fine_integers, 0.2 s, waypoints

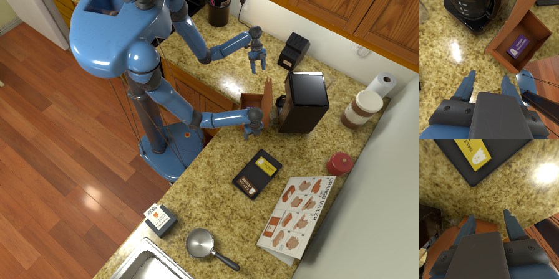R 577 -145 124, 7 4 -100, -81 -58 -8, 64. L 544 273 187, 30 -37 -88, -75 -66 2, 60. Base. Camera 476 -874 1458, -8 44 -90, 97 22 2
57666,-14539,12389,-27310,14111,-645,6394,54391,27346,18652,25959,-11716,6447,6006,0,0,0

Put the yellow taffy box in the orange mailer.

59247,-19638,12363,-28381,12387,-390,6394,54421,27313,18634,25965,-11718,6433,6006,1,-4,-4
